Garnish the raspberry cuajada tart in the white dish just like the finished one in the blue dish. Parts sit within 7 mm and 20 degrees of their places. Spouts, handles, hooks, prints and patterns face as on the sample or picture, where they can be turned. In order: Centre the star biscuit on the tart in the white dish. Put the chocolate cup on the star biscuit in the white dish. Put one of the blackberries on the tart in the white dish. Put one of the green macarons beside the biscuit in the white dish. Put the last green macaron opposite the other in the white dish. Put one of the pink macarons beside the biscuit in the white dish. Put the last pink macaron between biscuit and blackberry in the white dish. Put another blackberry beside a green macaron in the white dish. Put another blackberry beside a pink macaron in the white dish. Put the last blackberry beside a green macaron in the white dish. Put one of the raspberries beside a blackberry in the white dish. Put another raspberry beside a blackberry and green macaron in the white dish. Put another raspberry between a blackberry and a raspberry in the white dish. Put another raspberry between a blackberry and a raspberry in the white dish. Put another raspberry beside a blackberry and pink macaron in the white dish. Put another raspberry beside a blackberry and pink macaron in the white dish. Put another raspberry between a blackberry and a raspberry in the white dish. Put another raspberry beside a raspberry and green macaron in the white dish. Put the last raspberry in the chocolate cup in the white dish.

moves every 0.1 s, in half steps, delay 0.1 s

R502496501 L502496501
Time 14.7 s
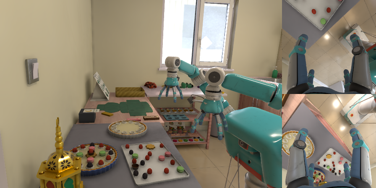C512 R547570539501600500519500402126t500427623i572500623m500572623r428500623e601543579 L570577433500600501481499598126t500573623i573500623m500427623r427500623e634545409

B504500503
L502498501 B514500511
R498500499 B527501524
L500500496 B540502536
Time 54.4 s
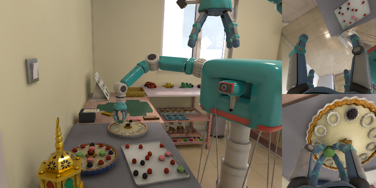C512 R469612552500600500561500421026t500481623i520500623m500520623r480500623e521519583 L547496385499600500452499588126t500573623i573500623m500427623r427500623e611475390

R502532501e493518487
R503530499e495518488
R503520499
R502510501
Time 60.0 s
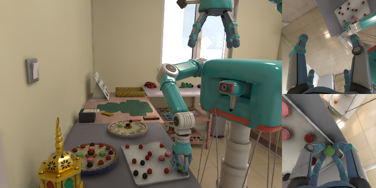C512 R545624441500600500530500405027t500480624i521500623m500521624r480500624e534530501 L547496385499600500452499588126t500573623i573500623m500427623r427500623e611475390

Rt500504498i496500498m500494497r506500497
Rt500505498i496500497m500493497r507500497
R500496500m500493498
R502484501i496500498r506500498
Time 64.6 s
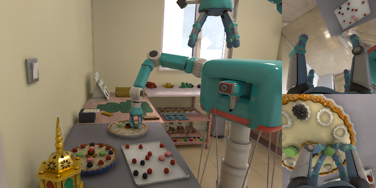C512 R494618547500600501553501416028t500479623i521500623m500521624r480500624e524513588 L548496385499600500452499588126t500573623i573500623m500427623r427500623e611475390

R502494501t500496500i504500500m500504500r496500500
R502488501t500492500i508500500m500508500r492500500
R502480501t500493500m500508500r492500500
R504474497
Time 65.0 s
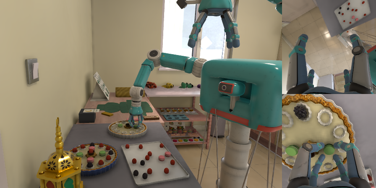C512 R494616547500600501553501415042t500472623i528500623m500527623r473500623e525512589 L547496385499600500452499588126t500573623i573500623m500427623r427500623e611475390

R509468482
R516462464
R527466439500502500500e488480467
R535478419500504500500
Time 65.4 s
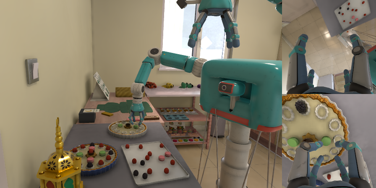C512 R498609539500600501553501415047t500470623i530500623m500530623r470500623e524508587 L548496385500600500452499588126t500573623i573500623m500427623r427500623e611475390

R539488406500508500500
R542494405500510500500
R542496400500510500500
R544496401500510500500e479502417
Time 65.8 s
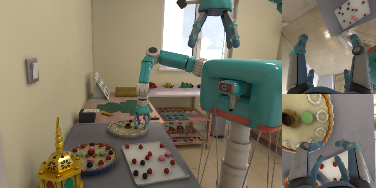C512 R506608518500600501547501412047t500470623i530500623m500530623r470500623e518509572 L547496385499600500452499588126t500573623i573500623m500427623r427500623e611475390

R543496403498512499500e485500411
R543498403498514499500
R541498402500514500500
R541498402500512500500
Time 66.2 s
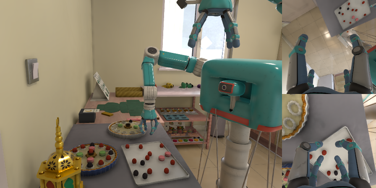C512 R514608497500600501539501408047t500470623i530500623m500530623r470500623e516510553 L547496385499600500452499588126t500573623i573500623m500427623r427500623e611475390

R543498403498510499500
R542500405497510501500e511514409
R540508408499508502500e516514412
R538516414500506500500e519528415
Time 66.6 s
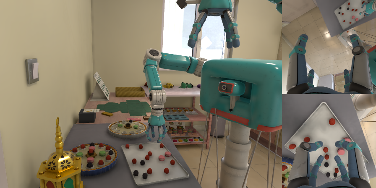C512 R523609475500600501532501405047t500470623i530500623m500530623r470500623e518513533 L547496385499600500452499588126t500573623i573500623m500427623r427500623e611475390

R530524432500504500500e517534437
R521530450e518536453
R514532473498502499500e510528471
R505522489e505518487
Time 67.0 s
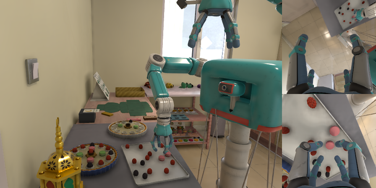C512 R527616463500600500529500404047t500470623i530500623m500530623r470500623e521520522 L547495385499600500452499588126t500573623i573500623m500427623r427500623e611475390

R503510499
hold
hold
R499516502t500505500i497500501m500495500r505500500
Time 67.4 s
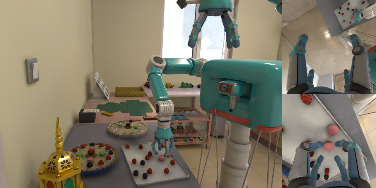C512 R527617463500600500530500404047t500470623i530500623m500530623r470500623e521521521 L547496385499600500452499588126t500573623i573500623m500427623r427500623e611475390

R498536504t500506500i496500501m500494500r506500500
R498536504i495500500
R500522500t500506500i494500500m500494500r506500500
R503510499t500506500i494500500m500494500r506500500
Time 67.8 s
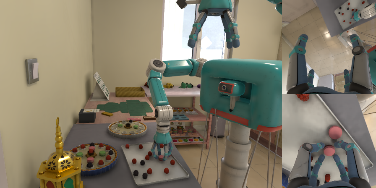C512 R527624464500600500530500404035t500476623i526500623m500525623r476500624e521527521 L547496385499600500452499588126t500573623i573500623m500427623r427500623e611475390

Rt500506500i494500500m500494500r506500500
Rt500506500i494500500m500494500r506500500
Rt500501500i494500500m500499500r502500500
Ri496500499m500499499r501500499
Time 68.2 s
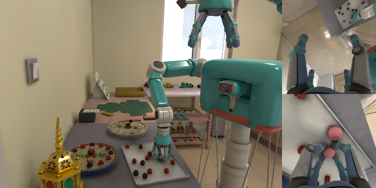C512 R527625464500600500530500404027t500481624i520500624m500521624r480500624e521527520 L547496385499600500452499588126t500573623i573500623m500427623r427500623e611475390

Rt500505497i494500497m500492496r508500496
R501496503m500492497
R501494503t500506498
R502484501r507500498
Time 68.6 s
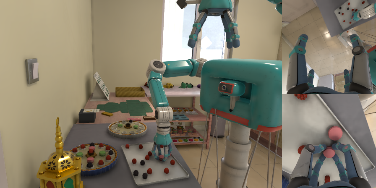C512 R527625464500600500530500404025t500481623i519500623m500520623r480500623e521527521 L547496385499600500452499588126t500573623i573500623m500427623r427500623e611475390

R502474501
R495460509t500505498
R487450520500498500500
R471450544500496500500e483458545
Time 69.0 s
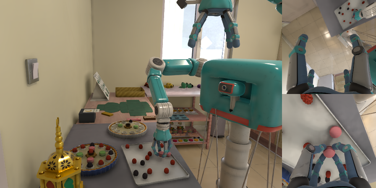C512 R525617466500600500530500405025t500482624i519500623m500520624r480500624e520522524 L547496385499600501452499588126t500573623i573500623m500427623r427500623e611475390

R458458564500494500500e482458561
R449468577500492500500
R448480584500490500500
R444486588502486501500
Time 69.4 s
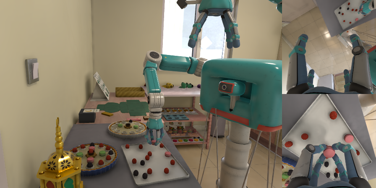C512 R515611481500600500536500407025t500482624i519500623m500520624r480500624e516514540 L547496385500600501452499588126t500573623i573500623m500427623r427500623e611475390

R444492588502484501500
R444496586500484500500e497492575
R442498587500482500500e501494572
R443496585499482502500e504496567
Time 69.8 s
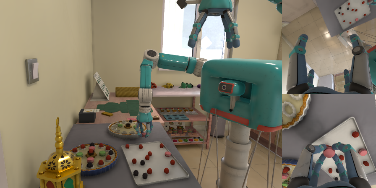C512 R503610501500600500547500412025t500482624i519500623m500520624r480500624e515513557 L547496385499600501452499588126t500573623i573500623m500427623r427500623e611475390

R442496587502484501500
R444498586502486501500
R443498585500486500500
R444498583500488500500
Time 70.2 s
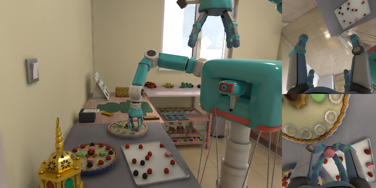C512 R489610522500600500557500418025t500482624i519500623m500520624r480500624e517514571 L547496385499600500452499588126t500573623i573500623m500427623r427500623e611475390

R448498579499492502500e511504544
R457500566499494502500e509504531
R467502551e505508521
R477508536e502510510
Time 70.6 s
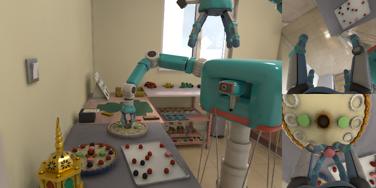C512 R481611534500600500560500420025t500482624i519500623m500520624r480500624e519515579 L548496385499600500452499588126t500573623i573500623m500427623r427500623e611475390

R488508519
R497506510
R501500503502500501500
hold
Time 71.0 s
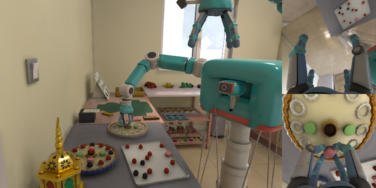C512 R480612537500600500560501420025t500482624i519500623m500520624r480500624e519516579 L547496385499600500452499588126t500573623i573500623m500427623r427500623e611475390

hold
R502516501
R502532501
R502532501
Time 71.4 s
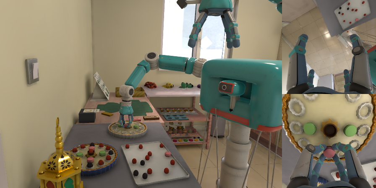C512 R480616537500600501560501420025t500482624i519500623m500520624r480500624e519518578 L548496385499600500452499588126t500573623i573500623m500427623r427500623e611475390

R502520501
R502508501
hold
hold
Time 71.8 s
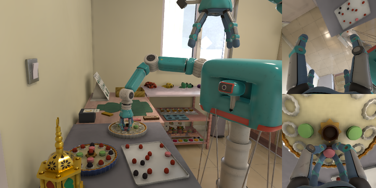C512 R480619537499600501560501420025t500482624i519500623m500520624r480500624e518520577 L547496385499600500452499588126t500573623i573500623m500427623r427500623e611475390

Rt500504499i497500499m499495499r506500498
Rt500501499i499500499m500498499r502500499
Rt500499500i501500500m500501500r499500500
R502494501t500498500i502500500m500502500r498500500
R502492501t500497500i503500500m500503500r497500500
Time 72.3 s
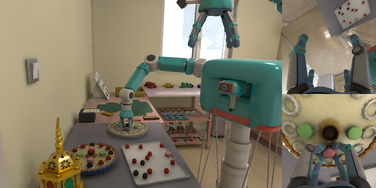C512 R480619537499600501560501420028t500480624i521500623m500522624r479500624e519520578 L547496385499600500452499588126t500573623i573500623m500427623r427500623e611475390

R500488500t500496500i504500500m500504500r496500500
R500480500t500490500i509500500m500509500r491500500
R504472497m500507499r492500499
R517464484t500494499
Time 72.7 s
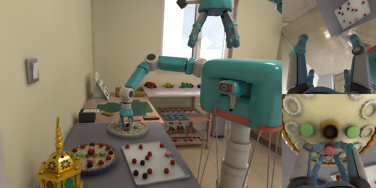C512 R480616537499600501560501420043t500472624i528500623m500528624r472500624e519518578 L547496385499600500452499588126t500573623i573500623m500427623r427500623e611475390

R533460467500498500500
R552468446500494500500m500501500r499500500e498468481
R566478428500490500500
R572488420500486500500
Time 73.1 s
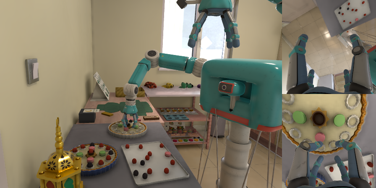C512 R489610525499600501564501423047t500470623i530500623m500530623r470500623e519512575 L548496385499600500452499588126t500573623i573500623m500427623r427500623e611475390

R576494418500482500500
R578496419500480500500
R578496419500478500500e490496436
R576498418498476499500e492498428
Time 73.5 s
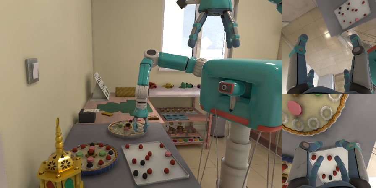C512 R505609507499600501574501433047t500470623i530500623m500530623r470500623e516511563 L547496385499600500452499588126t500573623i573500623m500427623r427500623e611475390

R576498418499476497500e495502423
R578496419501478498500
R577498420500480500500
R575502419498482499500
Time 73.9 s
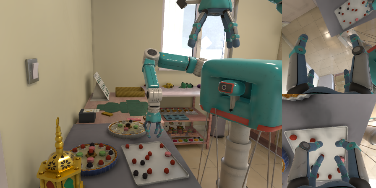C512 R522609489499600501585501447047t500470623i530500623m500530623r470500623e515513546 L547496385499600500452499588126t500573623i573500623m500427623r427500623e611475390

R571508424498486499500
R559518438500492500500e513520426
R543526455500496500500e514522438
R525526473
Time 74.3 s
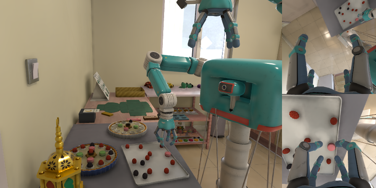C512 R534613475500600501588501453047t500470623i530500623m500530623r470500623e518517530 L548496385499600500452499588126t500573623i573500623m500427623r427500623e611475390

R512522490
R505512498
hold
hold
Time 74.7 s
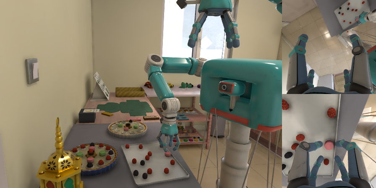C512 R535617473500600500588500453047t500470623i530500623m500530623r470500623e518520528 L547496385499600500452499588126t500573623i573500623m500427623r427500623e611475390

hold
R499516502t500504500i495500500m500496500r504500500
R499534502m500495500r505500500
R499536502t500504500i494500500m500495500r505500500
R502524501t500504500i494500500m500495500r505500500
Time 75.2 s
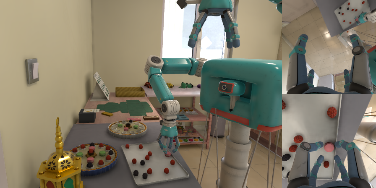C512 R535622473500600500588500453041t500473623i527500623m500527623r473500623e519524527 L547496385499600500452499588126t500573623i573500623m500427623r427500623e611475390

R502510501t500504500i494500500m500495500r505500500
Rt500504500i494500500m500495500r505500500
Rt500504500i494500500m500495500r505500500
Rt500504500i494500500m500495500r505500500
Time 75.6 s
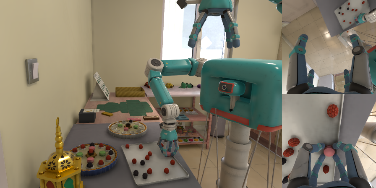C512 R535624473500600500588500453031t500478623i521500624m500522623r478500623e519525527 L548496385499600500452499588126t500573623i573500623m500427623r427500623e611475390

Rt500504501i499500500m500495500r501500500
Rt500504500m500500499
Rt500502499i493500497m500494498r507500498
R502494501t500503498i491500496m500493497r508500497
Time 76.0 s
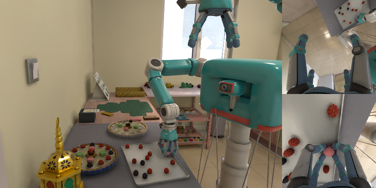C512 R535624473500600500588500453027t500480624i520500624m500521624r479500624e519525527 L547496385499600500452499588126t500573623i573500623m500427623r427500623e611475390

R502484501t500502498
R501474503i493500497
R495460511m500494498
R487448525
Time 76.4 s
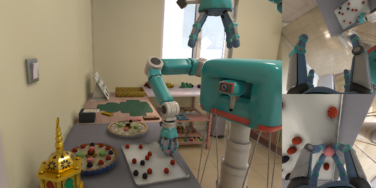C512 R535619474500600500588500453027t500480623i519500624m500520623r480500624e518522529 L547496385499600500452499588126t500573623i573500623m500427623r427500623e611475390

R473450549500502500500e489452553
R459458571500504500500
R453470584500508500500
R447478590500510500500
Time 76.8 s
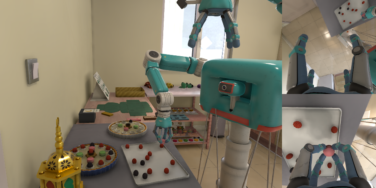C512 R527610488500600500587500450027t500480623i519500624m500520623r480500624e516513544 L547496385499600501452499588126t500573623i573500623m500427623r427500623e611475390

R445488593500510500500
R445494593500512500500e504486588
R448496592502514501500e509486583
R446496592502516501500e513490583
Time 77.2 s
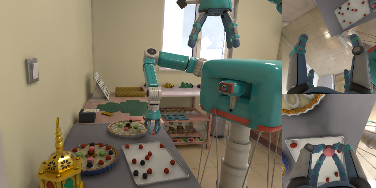C512 R515609508500600500582500443027t500480623i519500624m500520623r480500624e517510564 L547496385500600500452499588126t500573623i573500623m500427623r427500623e611475390

R445498593500516500500e518494583
R446498592500514500500e521496574
R445498593502514501500e523494568
R446498592502514501500e524496562
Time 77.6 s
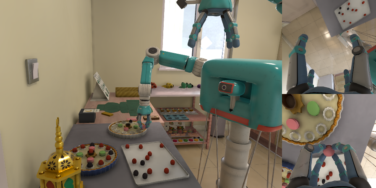C512 R504609528500600500575500434027t500480623i519500624m500520623r480500624e521509580 L547496385499600501452499588126t500573623i573500623m500427623r427500623e611475390

R445498593500512500500
R446498592500512500500
R447496590500510500500
R450496584502506501500
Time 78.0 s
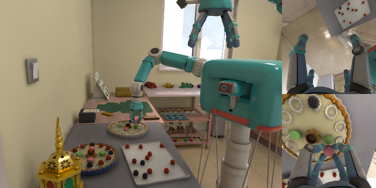C512 R492609548500600500569500427027t500480623i519500624m500520623r480500624e527509592 L547496385499600500452499588126t500573623i573500623m500427623r427500623e611475390

R458500573501504503500
R468504558e505506512
R478508538
R487510520
